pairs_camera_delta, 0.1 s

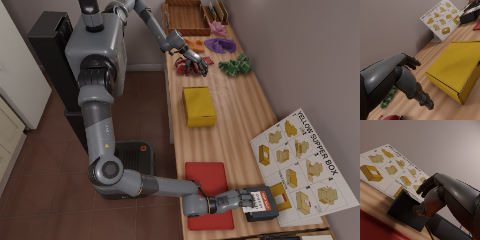R 260 321 843, 78 32 54, 62 -53 -57, 34, tips 16 22 124, 26 72 125, 6 72 124, -15 72 121. L 88 -273 1212, 11 74 67, -94 -15 32, 96, tips 17 13 122, 29 -106 123, 6 -107 125, -18 -107 121. Base. Camera 1743, 6 -62 -78

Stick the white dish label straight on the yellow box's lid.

R: position x=+0 y=+0 z=+0 grip=-9 thumb thumb_x=+0 thumb_y=+6 thumb_z=+0 index index_x=-1 index_y=-7 index_z=+0 middle middle_x=+0 middle_y=-4 middle_z=+1 ring ring_x=+0 ring_y=-4 ring_z=+0 | L: position x=+0 y=+0 z=+0 thumb thumb_x=+0 thumb_y=+0 thumb_z=+0 index index_x=+0 index_y=+1 index_z=+0 middle middle_x=+0 middle_y=+0 middle_z=+0 ring ring_x=+0 ring_y=+1 ring_z=+0 | base forward=+0 left=+0 turn_left=+0.0
